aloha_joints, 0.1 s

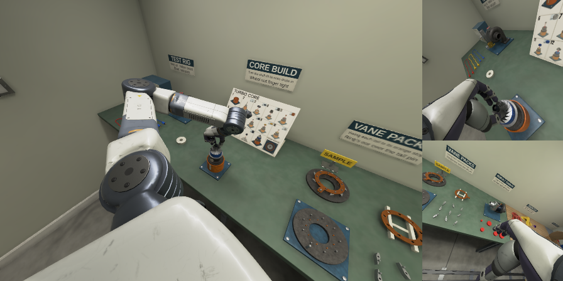R joints -42 72 87 114 90 -99 7, 343 -523 1266, 0 0 -100, 100 0 0, 96, tips 15 -12 123, 21 106 124, 4 106 125, -13 107 122, -28 104 102. L joints 100 82 -112 126 61 -108 142, 375 455 1041, 1 -1 -100, 15 -99 1, 23, tips 15 -28 124, 24 -66 125, 6 -66 125, -10 -40 66, -22 -39 59. Torso joints 796. Base. Head 57 43. Camera 95 69 1512, 40 61 -69, 84 -54 0
[1.741, 1.427, -1.962, 2.205, 1.070, -1.887, 2.479, 0.24, 0.015, -0.028, 0.124, 0.024, -0.066, 0.125, 0.006, -0.066, 0.125, -0.010, -0.040, 0.066, -0.022, -0.039, 0.059, -0.733, 1.261, 1.524, 1.997, 1.573, -1.719, 0.117, 1.00, 0.015, -0.012, 0.123, 0.021, 0.106, 0.124, 0.004, 0.106, 0.125, -0.013, 0.107, 0.122, -0.028, 0.104, 0.102, 0.796, 0.000, 0.000, 0.000, 0.995, 0.756]

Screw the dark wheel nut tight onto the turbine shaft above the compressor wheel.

[1.724, 1.347, -1.940, 2.087, 1.261, -1.966, 2.752, 0.24, 0.015, -0.027, 0.124, 0.024, -0.066, 0.125, 0.006, -0.066, 0.125, -0.010, -0.040, 0.066, -0.021, -0.039, 0.058, -0.732, 1.258, 1.525, 2.000, 1.574, -1.720, 0.117, 1.00, 0.015, -0.012, 0.123, 0.021, 0.106, 0.124, 0.004, 0.106, 0.125, -0.013, 0.107, 0.122, -0.028, 0.104, 0.102, 0.796, 0.000, 0.000, 0.000, 0.993, 0.756]
